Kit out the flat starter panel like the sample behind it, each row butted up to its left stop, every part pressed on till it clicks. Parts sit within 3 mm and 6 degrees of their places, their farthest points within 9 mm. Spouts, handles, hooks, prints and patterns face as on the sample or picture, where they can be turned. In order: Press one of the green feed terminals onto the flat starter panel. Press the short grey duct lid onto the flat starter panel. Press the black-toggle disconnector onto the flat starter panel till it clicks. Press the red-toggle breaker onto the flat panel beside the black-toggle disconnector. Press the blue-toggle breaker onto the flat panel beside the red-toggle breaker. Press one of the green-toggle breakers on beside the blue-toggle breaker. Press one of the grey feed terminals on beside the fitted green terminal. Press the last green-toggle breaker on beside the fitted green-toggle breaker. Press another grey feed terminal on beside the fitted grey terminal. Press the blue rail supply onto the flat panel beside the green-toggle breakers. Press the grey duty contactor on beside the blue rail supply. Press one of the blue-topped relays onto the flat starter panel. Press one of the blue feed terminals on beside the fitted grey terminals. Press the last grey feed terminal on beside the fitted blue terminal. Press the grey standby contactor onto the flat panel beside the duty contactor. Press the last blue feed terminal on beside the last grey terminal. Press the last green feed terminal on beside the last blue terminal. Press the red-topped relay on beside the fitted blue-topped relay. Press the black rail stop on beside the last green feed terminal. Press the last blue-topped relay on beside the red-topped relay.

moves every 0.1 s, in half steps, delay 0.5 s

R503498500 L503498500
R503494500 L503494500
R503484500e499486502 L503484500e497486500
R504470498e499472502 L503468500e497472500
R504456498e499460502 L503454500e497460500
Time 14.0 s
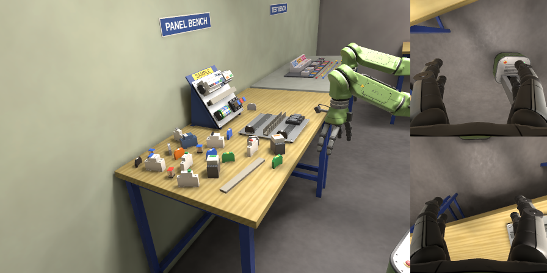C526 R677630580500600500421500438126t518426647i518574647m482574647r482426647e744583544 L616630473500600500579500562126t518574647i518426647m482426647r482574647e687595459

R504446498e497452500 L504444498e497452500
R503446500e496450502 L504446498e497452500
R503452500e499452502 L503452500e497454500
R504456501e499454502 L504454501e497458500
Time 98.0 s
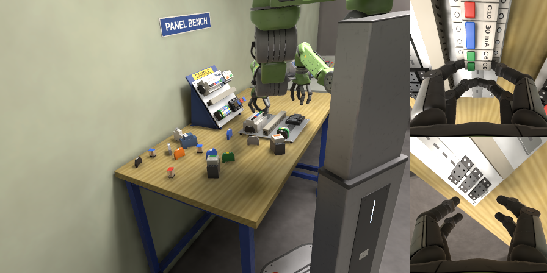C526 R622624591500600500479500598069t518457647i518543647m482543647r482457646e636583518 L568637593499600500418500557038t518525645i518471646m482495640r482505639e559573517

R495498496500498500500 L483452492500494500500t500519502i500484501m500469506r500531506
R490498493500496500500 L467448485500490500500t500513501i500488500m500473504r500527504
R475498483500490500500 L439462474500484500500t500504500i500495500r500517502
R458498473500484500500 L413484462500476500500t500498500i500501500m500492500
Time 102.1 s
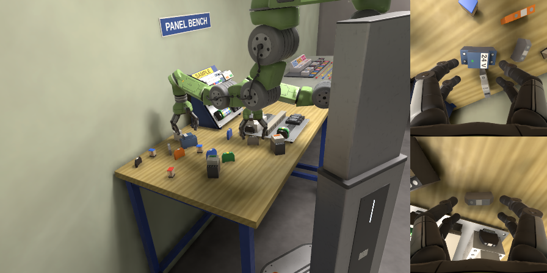C526 R549647540501600500403501523071t518457647i518544647m482544647r482456646e618591506 L466634553500600501407500462073t518544647i518456647m482456646r482544646e517577494

Rt500525492i500462485m500468487r500532487
R503498500t500540481i500443466m500453470r500547470
R503484500t500546477i500440460m500457469r500543469
R506466499t500549474i500437457m500467476r500533476
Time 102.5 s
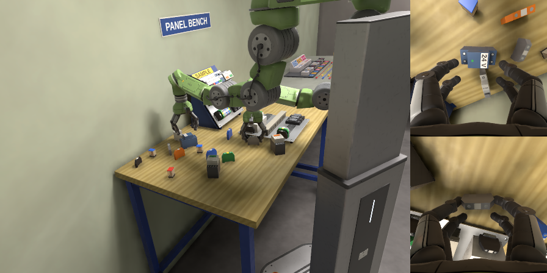C526 R549649540500600500403500523052t518465647i518533647m482530647r482470647e618593506 L466634553500600500407500462073t518544647i518456647m482456646r482544646e517577494

R518434503500504500500
R534414508500508500500t501548475m500468477r500532477
R561422519500514500500r500533475
R588448529500520500500
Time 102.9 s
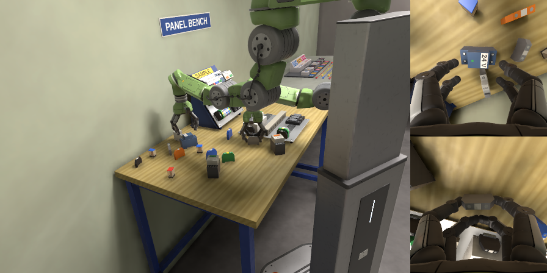C526 R549649540500600500403500523048t518467646i518532646m482505637r482495637e618593506 L466634553500600500407501462073t518544647i518456647m482456646r482544646e516577494

R613474540498526499500
R626490546498530499500e564494478
R624500544500530497500e558494474
R611502536500528497500e546494472 Le499498502
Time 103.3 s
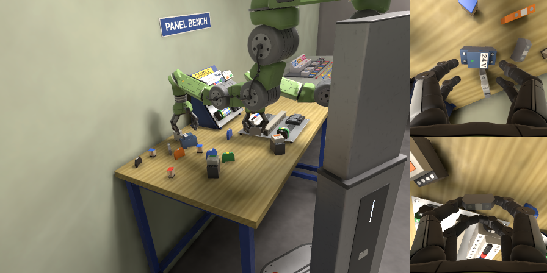C526 R553636542500600501403499526048t518468646i518532646m482504638r482495639e620589506 L466634553500600500407501462073t518544647i518456647m482456646r482544646e516577494

R583502513500522497500
R557500491501516498500
R532504484
R514508491
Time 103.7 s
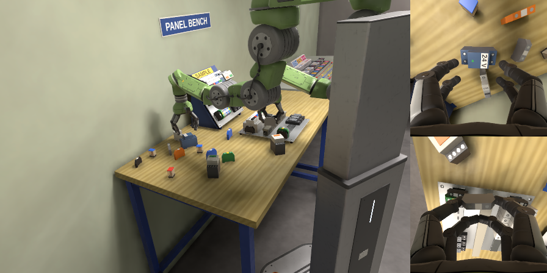C526 R576631550499600500410499544048t519468646i518532646m482504639r482495639e632587502 L467634553500600500407501462073t518544647i518456647m482456646r482544646e516577494

R505506496
R503502500
hold
hold
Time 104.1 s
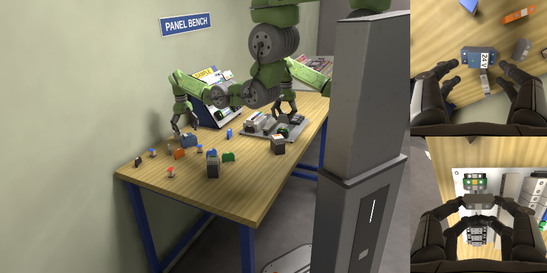C526 R591631552499600500417499556048t519468646i518532646m482504639r482495639e640587496 L466634553500600500407500462073t518544647i518456647m482456646r482544646e516577494

hold
hold
hold
hold
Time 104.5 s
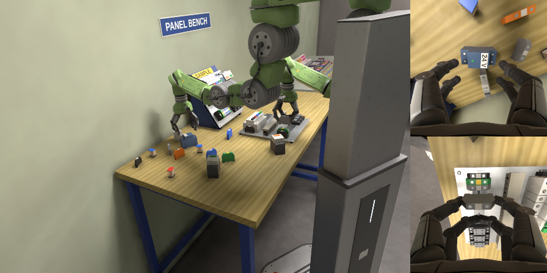C526 R592632551500600500417500556048t519468646i518532646m482504639r482495639e642587494 L466634553500600500407500462073t518544647i518456647m482456646r482544646e516577494

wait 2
R500520497
R500542497
R500554497
R501552498
R500540497
R499524494i501437457m500467475
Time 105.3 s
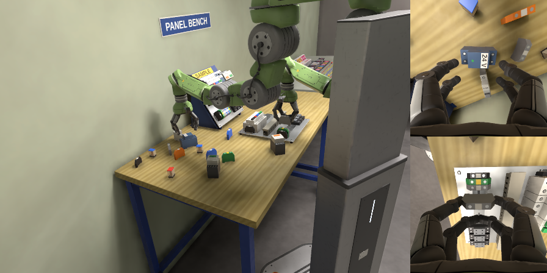C526 R592632551500600500417500556048t519468646i518532646m482504639r482495639e642587494 L466634553500600500407500462073t518544647i518456647m482456646r482544646e516577494

R499516494i501437457
R502518497i501437457
R501522498i501437457
R501528498i502437458
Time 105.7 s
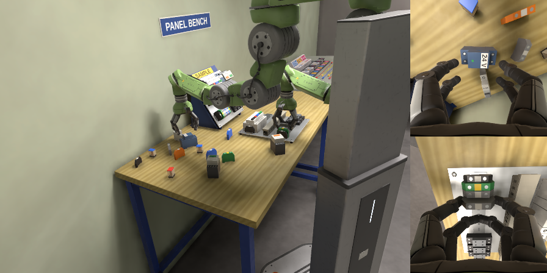C526 R592643551500600500417500556048t519468646i518532646m482504639r482495639e642592494 L466634553500600500407500462073t518544647i518456647m482456646r482544646e516577494

R502528497
hold
R504524495
hold
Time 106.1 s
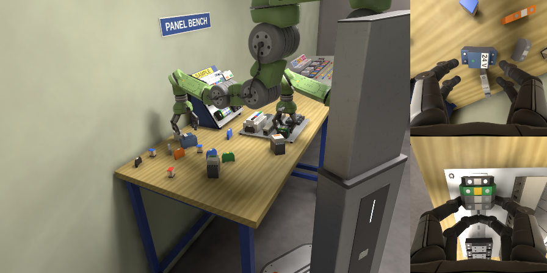C526 R591646551499600500417499556048t519468646i518532646m482504639r482495639e642594494 L467633553500600501407500462073t518544647i518456647m482456646r482544646e516577494

R505520494t499540485i500450475m500474482r500526482 L502500501t500497500i500503500m500503500r500497500
R505510494t500515497i500481496m500490495r500510495 L502516501t500491500i500508500m500509500r500491500
R505500494t501500500i500500501m500500501r500500501 L500534503499500502500t500488500i500512500m500512500r500488500
R504498495t501499500i500500501m500501500r500499500 L500534500t500488500i500512500m500512500r500488500
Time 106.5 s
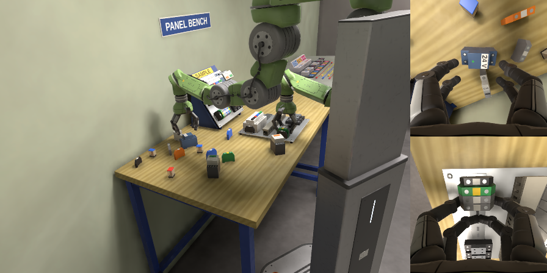C526 R591647551499600500417499556048t519466645i518530645m482504639r482495639e642594494 L467634553500600501407500462073t518544647i518456647m482456646r482544646e516577494

Rt500498500i500499500m500501499r500499499 L500520500t500488500i500512500m500512500r500488500
R504500495501498498500t500498500i500500499m500501499r500499499 L502508497t500488500i500512500m500512500r500488500
R504498495t500495501i500504500m500508502r500492502 Lt500494500m500512500r500488500
R502494497t500491501i500510500m500522505r500478505 Lt500492498i500512497m500510498r500490498
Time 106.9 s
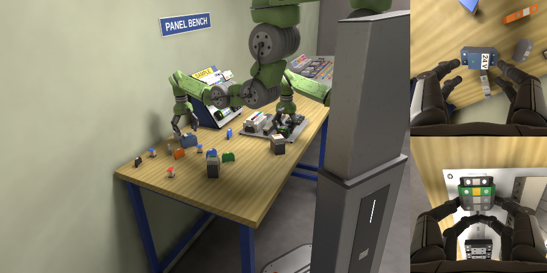C526 R591646551499600500417499556050t519465645i518531645m482505640r482494640e642594494 L467636553500600500407500462062t518539647i518460647m482461646r482539646e516577494

R501488498t499494501i500510501m500528506r500473506 Lt500474489i500537484m500530485r500470485
R502470501t499498501i500506501m500523504r500477504 Lt500459478i500555465m500545468r500455468
R502452501t500502501i500500501m500514502r500486502 L500498500t500455472i500559457m500541466r500459466
R499436504500498500500t500503501i500497501m500507501 L501486498t500454472i500561456m500535473r500465473
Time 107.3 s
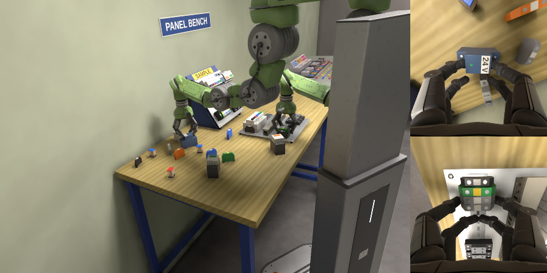C526 R591646551500600500417500555056t519462645i518534645m482508640r482492640e642594493 L466640554500600500407500462041t518527647i518470647m482476647r482524647e517579494

R497430508500496500500t500503500i500497500r500497500 L506468499i500561455
R494432518500490500500m500502500r500498500 L515434504500502500500t501455473
R491438528500486500500 L530406510500506500500i500561456
R486458545500478500500 L553394523500514500500
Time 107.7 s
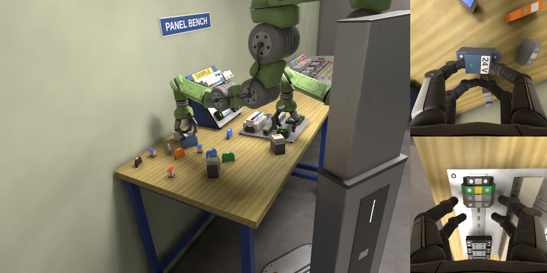C526 R591642551500600500417500555072t518456646i518544646m482535646r482465646e642593494 L467640553500600500407500462038t518525646i518472647m482495638r482505638e517579494

R486476558500472500500 L577402534500522500500
R500490570500466500500 L602434545498528499500
R517496576500460500500 L620466551498532499500
R541500574500458500500 L630486554498534499500e552504524
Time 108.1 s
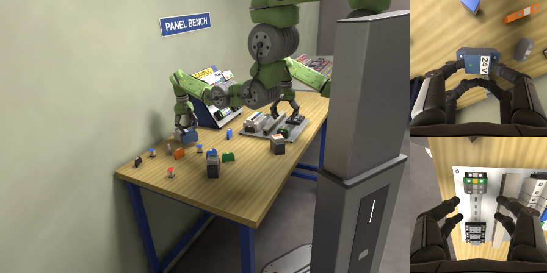C526 R590629553500600500414500551065t518459647i518540647m482540647r482460646e640587496 L468632554500600500407500463037t518525646i518471647m482496639r482505639e517577494

R561500569502456501500e499498532 L632494555498534499500e551504526
R576498555502456501500e510502520 L632496555500534500500
R583498546502456501500e513502515 L632496555501536498500
R587498538503456500500e516498512 L632496555501536498500
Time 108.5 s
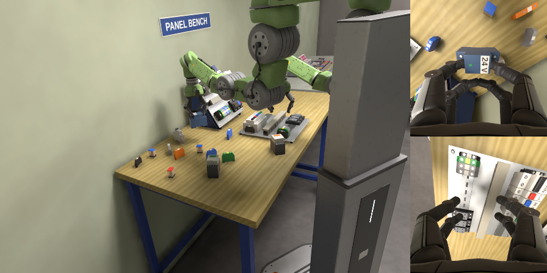C526 R588624566500600500405500532065t518459646i518540647m482540646r482460646e633582505 L485616561499600500402499478037t519525646i518471647m482496639r482505639e523570496

R586500535501456498500e515498514 L630500554498536499500
R580500533501458498500e513498515 L629498555498534499500
R573500533501462498500e511498518 L627498554501534498500e528488529
R562498527501468498500 L627498554501534498500
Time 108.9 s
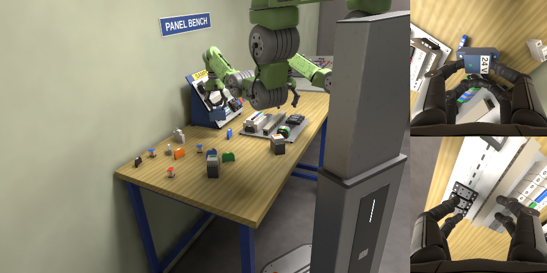C526 R601624579500600499400500502065t518459646i518540647m482540646r482460646e633581512 L511615573499600500400499503037t519525646i518471647m482496639r482505639e534570501

R550498520501474498500 L626498553501534498500
R536498512501482498500 L616496548501532498500i500561455m500535472r500465472
R524498508501488498500 L600498541501528498500
R513498502500494500500 L574498529501520498500
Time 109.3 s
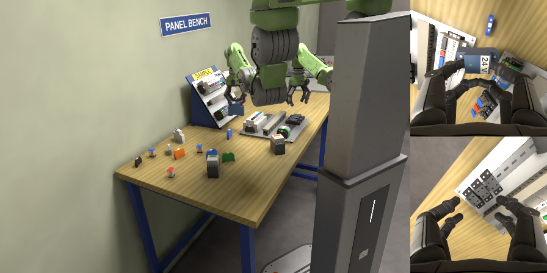C526 R618624587499600500404499472065t518459646i518540647m482540646r482460646e636580514 L538615585499600499404499527037t519525646i518471647m482496639r482505639e545569508

L548498519503512500500
L522500507503506500500
L507502500
L500504497
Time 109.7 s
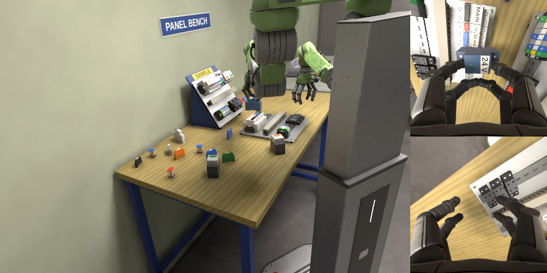C526 R628624592500600500410500456065t518459646i518540647m482540646r482460646e638579517 L563615595499600499413500549037t519525646i518471647m482496639r482505639e556564518

hold
R500498497
hold
hold
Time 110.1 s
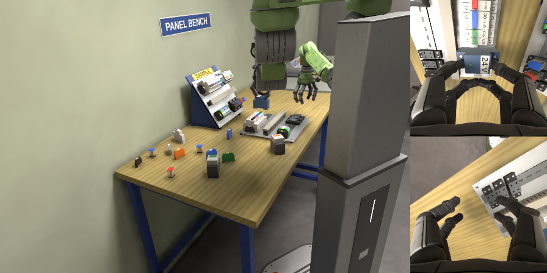C526 R629624592500600499411499455065t518459646i518540647m482540646r482460646e638579517 L572615599499600500417500556037t519525646i518471647m482496639r482505639e562560523

R500498497
hold
hold
hold
hold
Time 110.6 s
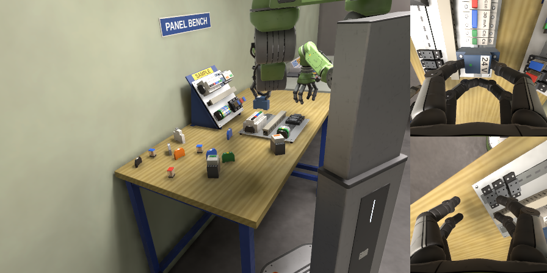C526 R629624592500600499411499455065t518459646i518540647m482540646r482460646e638579517 L573616599500600500417500556037t519525646i518471647m482496639r482505639e562560523

R498498496 L496496495
R496496495 L495496494
hold
L496498495i501561455
Li501561455
Li501561455
L500512497500502500500i501561455
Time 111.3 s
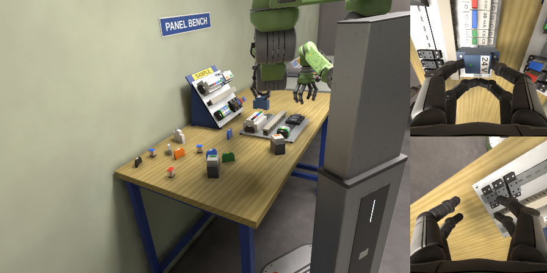C526 R629624592500600499411499455065t518459646i518540647m482540646r482460646e638579517 L572616599500600500417500556037t519525646i518471647m482496639r482505639e562561522

L498534499498504499500i501561455
L498552499i501561455
L500556497500502500500i502561455e500512503
L500556497i502561454
R500498497 L498554496i502561454
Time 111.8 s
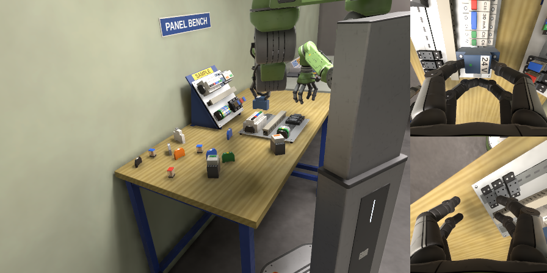C526 R629624592500600500411500455065t518459646i518540647m482540646r482460646e638579517 L572616599500600500417500556037t519525646i518471647m482496639r482505639e562561522

L498546493i502561455
L498528493i502561455
L498520493i502561455
L496518495i502561455
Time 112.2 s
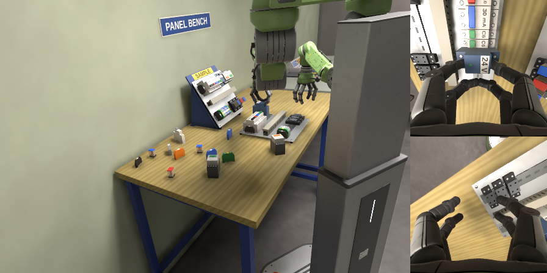C526 R629624592500600499411499455065t518459646i518540647m482540646r482460646e638578517 L572625599500600499418501558037t519525646i518471647m482496639r482505639e562564523

L496524495i502561455
L498534493t499456474i502561455
L498536493t499455473i500562457
hold
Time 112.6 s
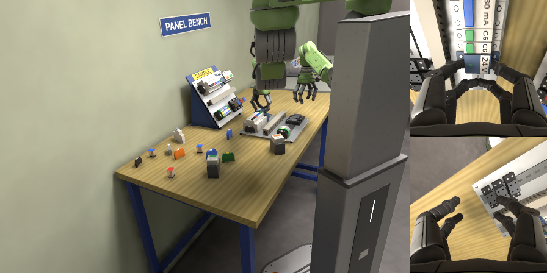C526 R629624592500600499411499455065t518459646i518540647m482540646r482460646e638578517 L572635599500600499419500558037t519525646i518471647m482496639r482505639e562567522

L497534490
hold
Ri500501500m500501500r500499500 Lt501459476i500561462m500534474r500466474
Rt500496500i500504500m500504500r500496500 L499522492t500478492i500535489m500518490r500482490
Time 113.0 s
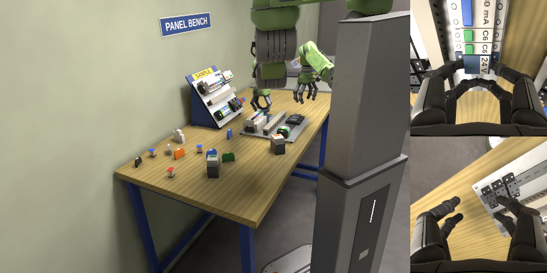C526 R629624591500600500411500455065t518459646i518540647m482540646r482460646e638578517 L572636599500600501418500558037t519523645i518470645m482496639r482505639e561567523

L499504492t499500500i500501501m500501500r500499500
Rt500497500 L499498492t499501500i500500501m500499500r500501500
Lt500501499i500499500
Rm500501500r500499500 L500498493t500501500i500499500m500499499r500501499
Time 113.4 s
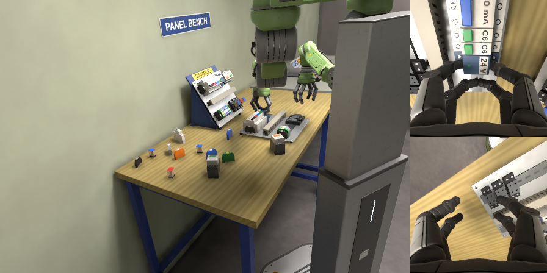C526 R629624591500600500411500455065t518459646i518540647m482540646r482460646e638578517 L571637599500600500418500558037t518522645i518469645m482496639r482505639e562566524

L500498493t500502500i500498500m500498500r500502500
L499488494t501510501i500491500m500483504r500517504
L500476497t501515501i500490500m500475505r500525505
R497500498500498500500 L497462498t501511501i500493500m500476505r500523505
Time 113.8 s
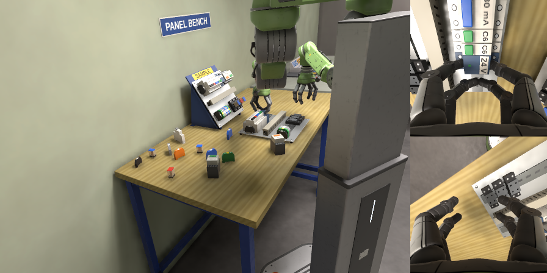C526 R629624592500600499411499455072t518456646i518544647m482544646r482457646e638578517 L571637599500600499419500558041t517525645i518468646m482494641r482507641e561567523

R494500495 L492456491t500503501i500499501m500485503r500515503
R481498488501492498500e496510499 L479462481500496500500t500498500i500502500m500492501r500508501
R463498479501486498500e491516496 L463478467500494500500i500504500
R439498468500478500500 L439494448500492500500i500504500m500498500
